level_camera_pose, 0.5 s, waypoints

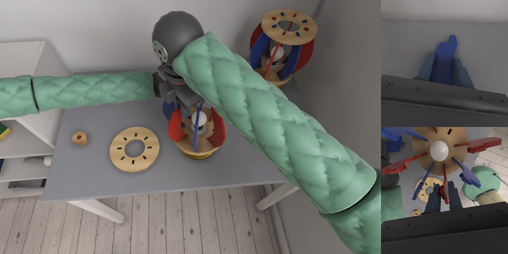R -20 449 312, 0 100 0, 59 0 -80, 15. L -66 682 618, 13 71 70, 98 0 -18, 39. Base. Camera 697, 0 86 51, 100 0 0
R495612328500600500559500420015 L483670405513571570598500482039 B500500500

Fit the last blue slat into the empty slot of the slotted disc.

R491596324499600499552500415015 L475650396512573567598480504033
